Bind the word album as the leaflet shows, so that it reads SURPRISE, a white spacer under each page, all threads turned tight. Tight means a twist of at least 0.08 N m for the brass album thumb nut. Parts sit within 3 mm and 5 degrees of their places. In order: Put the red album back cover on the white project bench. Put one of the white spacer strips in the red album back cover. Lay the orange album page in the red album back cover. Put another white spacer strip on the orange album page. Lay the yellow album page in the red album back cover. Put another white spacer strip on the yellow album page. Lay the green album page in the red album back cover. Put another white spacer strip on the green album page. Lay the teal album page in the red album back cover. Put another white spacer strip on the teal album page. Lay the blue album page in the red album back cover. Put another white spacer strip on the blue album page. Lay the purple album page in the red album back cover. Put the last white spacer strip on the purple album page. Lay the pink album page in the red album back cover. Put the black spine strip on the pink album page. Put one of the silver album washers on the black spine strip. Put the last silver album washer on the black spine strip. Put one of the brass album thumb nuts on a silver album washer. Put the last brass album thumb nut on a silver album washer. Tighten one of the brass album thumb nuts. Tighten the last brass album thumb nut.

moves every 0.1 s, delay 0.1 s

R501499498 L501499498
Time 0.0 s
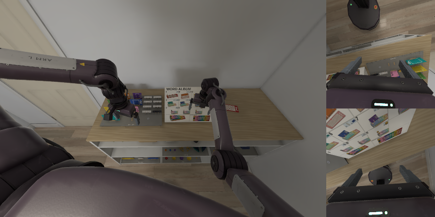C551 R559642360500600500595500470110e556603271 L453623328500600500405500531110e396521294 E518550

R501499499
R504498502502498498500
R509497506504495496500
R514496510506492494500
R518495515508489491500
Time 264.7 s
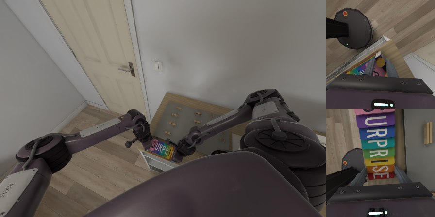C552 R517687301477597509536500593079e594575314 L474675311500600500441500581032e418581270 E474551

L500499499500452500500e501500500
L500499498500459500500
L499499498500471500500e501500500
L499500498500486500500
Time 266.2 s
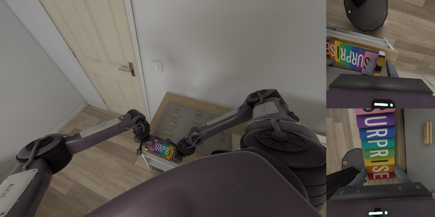C552 R517687301477597509536500593079e594575314 L474674311500600500402500520032e418582270 E474552

hold
hold
L500499498
hold
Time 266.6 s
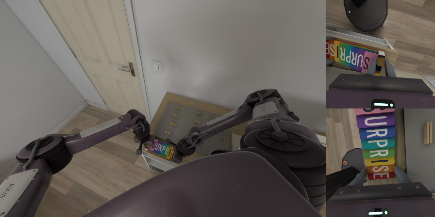C552 R517687301477597509536500593079e594575314 L474675311500600500402500520023e418582270 E474552

hold
L500499498500503500495
L500499498500515500500
L500499499500529500500
L500499499500541500500
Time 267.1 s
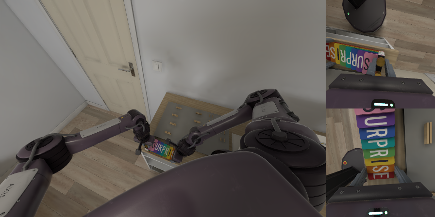C552 R517687301477597509536500593079e594575314 L474675311500600500405500530022e418581270 E474552

L500499499500548500500e502484508
L500499499500550500500
L500499499500550500500
L500499499500550500500
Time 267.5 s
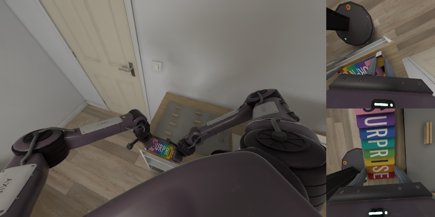C552 R517687301477597509536500593079e594575314 L474675311500600500445500584022e418575273 E474552

L500499499500550500500e506482508
L500499499500550500500
L500499499500550500500
L500499499500551500500
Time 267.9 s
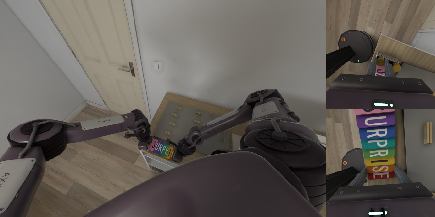C552 R517687301477597509536500593079e594575314 L474675311500600500519500598022e420568276 E474552

L500499499500551500500e508482506
L500499499500550500500
L500499499500550500500
L499499499500551500500
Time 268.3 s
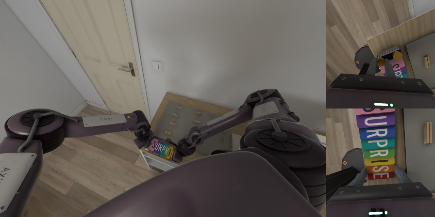C552 R517687301477597509536500593079e594575314 L474675311500600500582500557022e424561279 E474552

L499499499500550500500e507491503
L499499499500550500500e503498501
L499499499500550500500e501500500
L499499499500550500500e501500500
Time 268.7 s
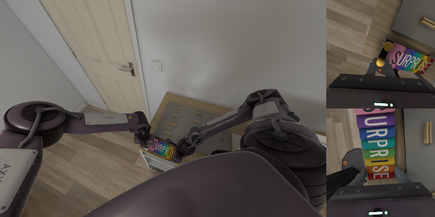C552 R517687301477597509536500593079e594575314 L474675311500600500599500484022e426556280 E474552

L500499499500551500500e501500500
L500499499500551500500e501500500
L500499499500550500500e501501500
L500499499500550500500e501501500
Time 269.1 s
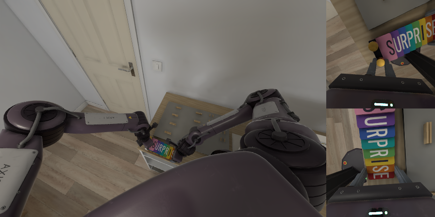C552 R517687301477597509536500593079e594575314 L474674311500600500559500419022e427556280 E474552

L500499498500550500500e502501501
L500499498500544500500e500503500
L500499498500536500500
L499499499500521500500
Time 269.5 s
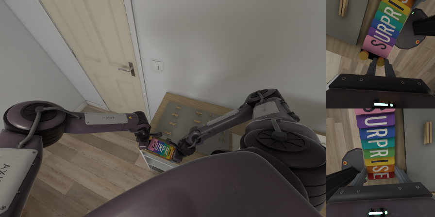C552 R517687301477597509536500593079e594574314 L474674311500600500490500400022e426556280 E474552

hold
hold
L500499499500500500510
hold
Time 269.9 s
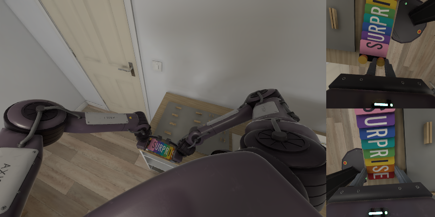C552 R517687301477597509536500593079e594575314 L474674311500600500472500404022e427555281 E474552

hold
hold
L499500498500497500500
L499500498500485500500
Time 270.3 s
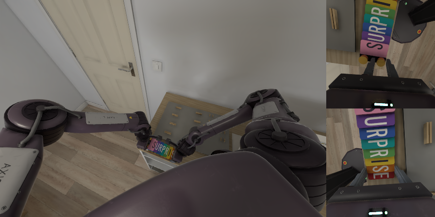C552 R517687301477597509536500593079e594575314 L474674311500600500473500404032e427555281 E474552

L499499498500471500500
L499499498500459500500
L499500499500453500500
L499500499500451500500
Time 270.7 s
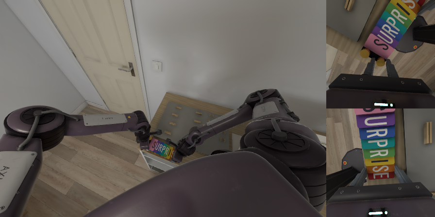C552 R517687301477597509536500593079e594575314 L474674311500600500521500402032e424559279 E474552

L499499498500450500500
L500499498500450500500
L500500498500450501500
L499500498500450501500
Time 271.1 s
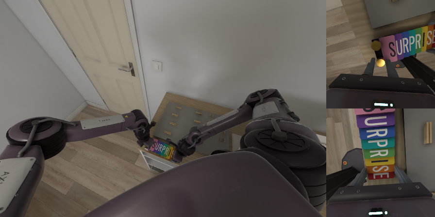C552 R517687301477597509536500593079e594575314 L474674311500600499583499444032e420567276 E474552

L499499499501450500500
L500499499501450500500
L500500498500450500500
L500500499500450500500
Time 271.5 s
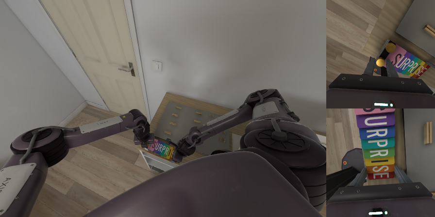C552 R517687301477597509536500593079e594575314 L474674311500600500598500517032e418575273 E474552

L499499499500450500500
L499499498500450500500e501510496
L500500498500449500500e502503499
L500500499500449500500
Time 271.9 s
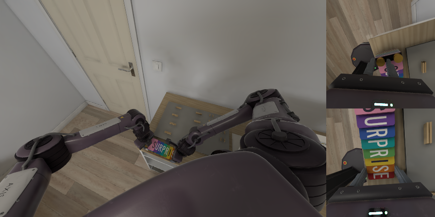C552 R517687301477597509536500593079e594575314 L474674311501600500558500581032e417581270 E474552

L500499499500450500500e502501501
L499499499500450501500e502496503
L500499499500450501500e502499501
L500499498500450500500e501501500
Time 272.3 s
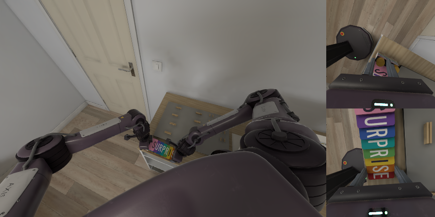C552 R517687301477597509536500593079e594575314 L474675311500600500485500599032e418581270 E474552

L500499498500450500500e500502499
L499499499500450500500e501499501
L499500499500451500500e501501500
L500499499501456500500e500500500
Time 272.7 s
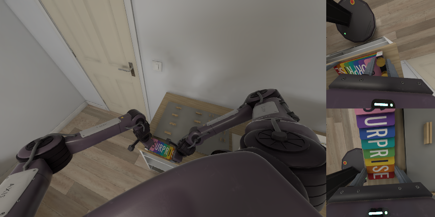C552 R517687301477597509536500593079e594575314 L474675311500600500421500561032e418582270 E474552

L500499498500464500500e501499501
L499499499500479500500
hold
hold
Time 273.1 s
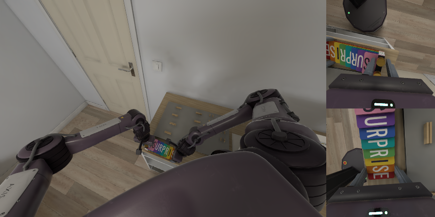C552 R517687301477597509536500593079e594575314 L474674311500600500402500522032e418582270 E474552

hold
L500500498500500500487
hold
hold
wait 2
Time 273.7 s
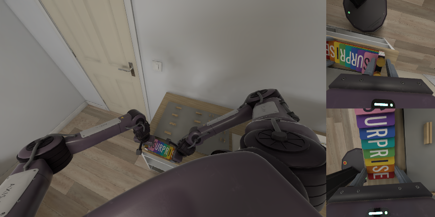C552 R517687301477597509536500593079e594575314 L474675311500600500402500522024e418582270 E474552

hold
L500499499500508500500
L500499499500523500496
L500499499500536500500
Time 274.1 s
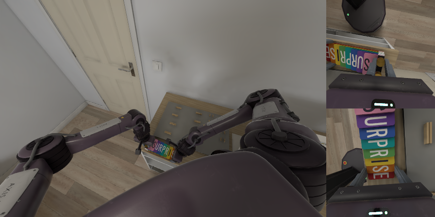C552 R517687301477597509536500593079e594575314 L474675311500600500405500531022e418581270 E474552

L500499499500544500500e501485507
L500499499500548499500
L500499499500550500500
L500499499500550500500
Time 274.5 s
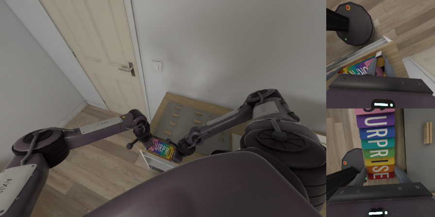C552 R517687301477597509536500593079e594575314 L474675311500600500446500584022e418576273 E474552

L500499499500550500500e504482507
L500499499500550500500
L500499499500550500500
L500499499500550499500
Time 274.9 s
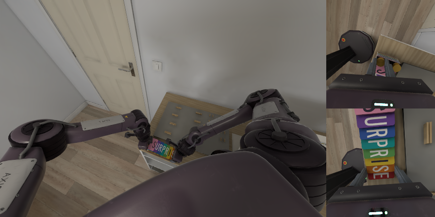C552 R517687301477597509536500593079e594575314 L474675311500600500520500598022e420569276 E474552

L500499499500550499500e508481507
L499499499501550500500
L500499499501550500500
L500499499500550500500
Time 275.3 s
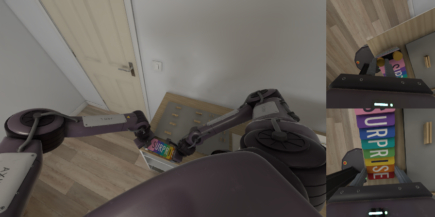C552 R517687301477597509536500593079e594575314 L474675311500600500582500557022e423561279 E474552

L499499499500550500500e509490504
L499499499500550500500e505496502
L499499499500550500500e503498501
L499499499500551500500e501500500
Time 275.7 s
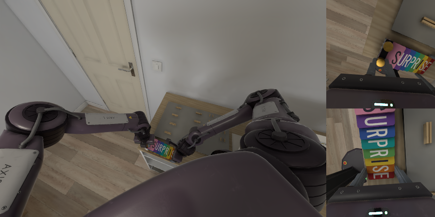C552 R517687301477597509536500593079e594575314 L474675311500600499599500483022e426557280 E474552

L500499499500551500500e501502500
L500499499500550499500e499500499
L500499499500550499500e502499501
L500499498500550500500e501500500
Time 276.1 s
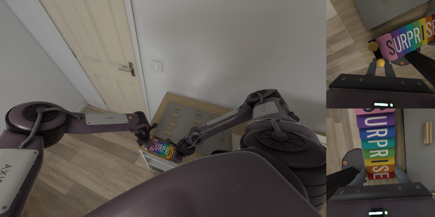C552 R517687301477597509536500593079e594575314 L474675311500600500559500419022e427557280 E474551

L500499498500550500500e500503500
L499499499500547500500e498504499
L499499499500541500500e499501499
L499499499500529500500
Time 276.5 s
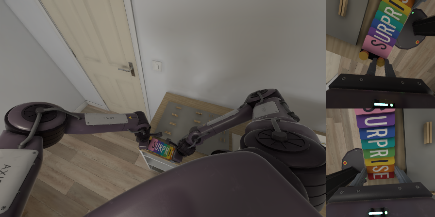C552 R517687301477597509536500593079e594575314 L474675311499600500491500400023e426557280 E474552

L500499498500514500500
hold
L500499498500501500504
hold
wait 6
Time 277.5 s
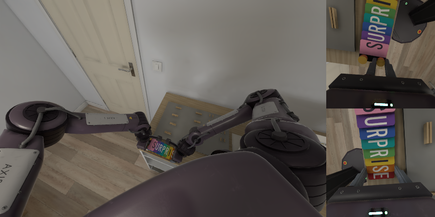C552 R517687301477597509536500593079e594575314 L474675311499600500473500404023e427556280 E474552

hold
L500499499500509500500
L500499499500516500500
L499499499500512500500
hold
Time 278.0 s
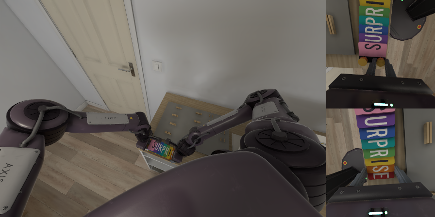C552 R517687301477597509536500593079e594575314 L474675311499600500460500408024e428555281 E474552

hold
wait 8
L499499499500501500511
hold
hold
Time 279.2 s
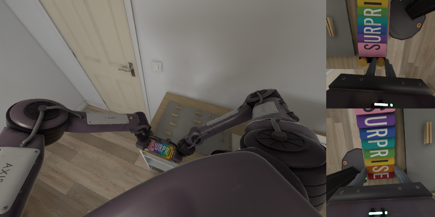C552 R517687301477597509536500593079e594575314 L474675311500600500458500409024e428555281 E474552

hold
hold
hold
L500497498501492500500
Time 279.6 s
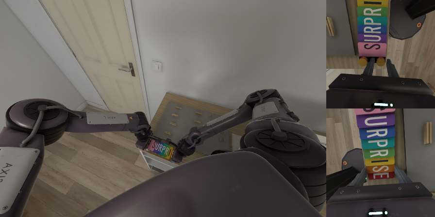C552 R517687301477597509536500593079e594575314 L474675311499600500458500409035e428555281 E474552

L500494498501477500500
L500491499500463500500
L499490498500454500500
L500492501500450500500
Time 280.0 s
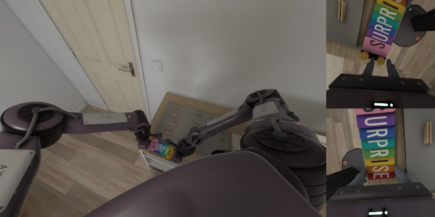C552 R517687301477597509536500593079e594575314 L474672311499600500498500400035e425557280 E474552

L502496505500449499500
L503498509500449500500
L504499509500448500500
L505499509500448500500
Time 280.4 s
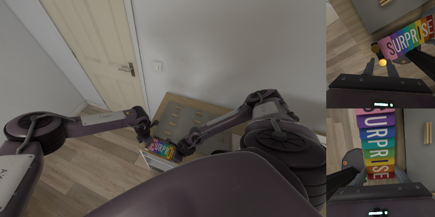C552 R517687301477597509536500593079e594575314 L475671314500600499569500428035e422563278 E474552

L503499509500449501500
L503498509501449501500
L503499509501448500500
L504499509500448500500
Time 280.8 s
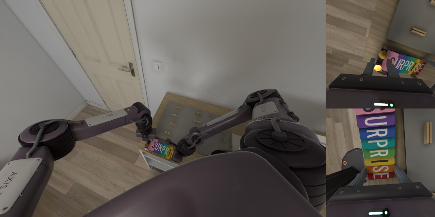C552 R517687301477597509536500593079e594575314 L477670319500600500600500498035e424571277 E474552

L504499509500449500500
L503499506501449500500
L501499502500449500500e504507499
L499499499500449500500e502503500
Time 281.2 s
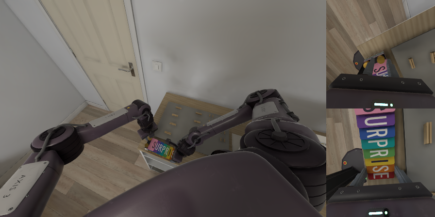C552 R517687301477597509536500593079e594575314 L478670323501600500572500570035e427577275 E474551

L499499499500448501500e502498501
L499499498500448500500e502499501
L500499499501448500500e501499501
L499499498500448500500e502500501
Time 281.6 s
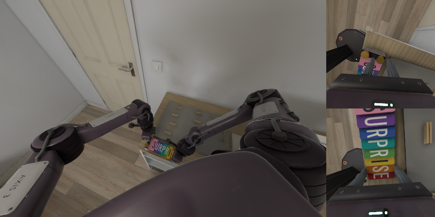C552 R517687301477597509536500593079e594575314 L478670323500600500501500600035e427577275 E474551

L499499498500449500500e503501501
L499499499500448500500e502499501
L500500498500448500500e502501500
L500499498500452500500e503500501
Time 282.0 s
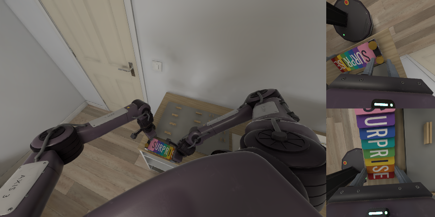C552 R517687301477597509536500593079e594575314 L478670323500600500429500571035e427577275 E474552

L499499498500458500500
L499499499500471500500
L500500498500487500500
hold
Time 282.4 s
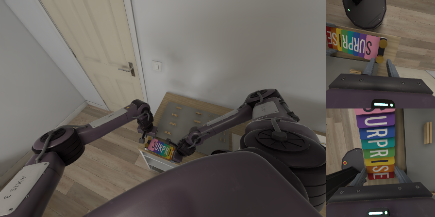C552 R517687301477597509536500593079e594575314 L478670323500600500403500525035e427579275 E474552

L500499499
hold
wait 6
L500499498
hold
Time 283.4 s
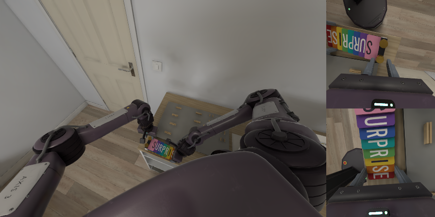C552 R517687301477597509536500593079e594575314 L478670323500600500403500524035e427579275 E474552

hold
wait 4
L500507498
L501514497
L501511498
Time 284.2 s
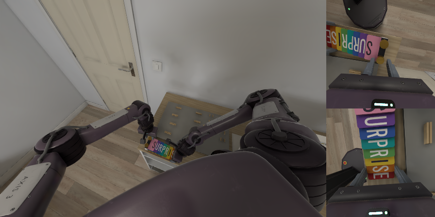C552 R517687301477597509536500593079e594575314 L478672323500600500403500524035e427579275 E474552

hold
hold
L499499498
L499499498500500500484
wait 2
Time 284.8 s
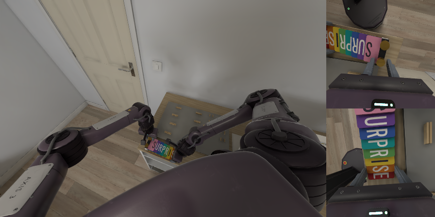C552 R517687301477597509536500593079e594575314 L478674323500600500403500524035e428581274 E474552

hold
hold
hold
L500499499501502500495
L500499499500514499500e501493503
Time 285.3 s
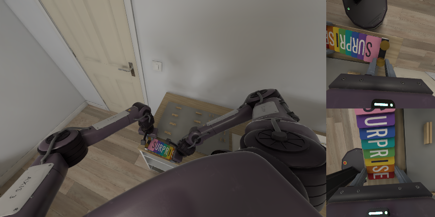C552 R517687301477597509536500593079e594575314 L478674323500600500403500524023e428581274 E474552

L500499499500529499500
L500499499500540500500
L500499499500546500500
L500499499501548500500
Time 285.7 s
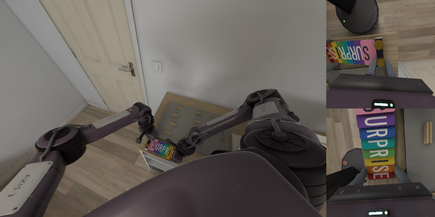C552 R517687301477597509536500593079e594575314 L478674323500600500420501560023e429577276 E474552

L500499498501548500500e504485507
L500499498500548500500
L500499498500549500500
L500499499500549500500
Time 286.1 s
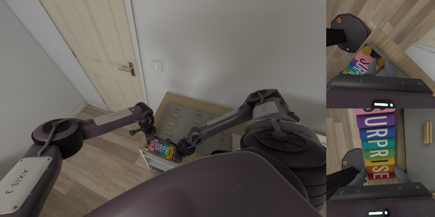C552 R517687301477597509536500593079e594575314 L479674323500600500480500598023e430571278 E474552

L499499499500549500500
L499499499500549500500e509483505
L499499499500549500500
L499499499501548500500e506491503
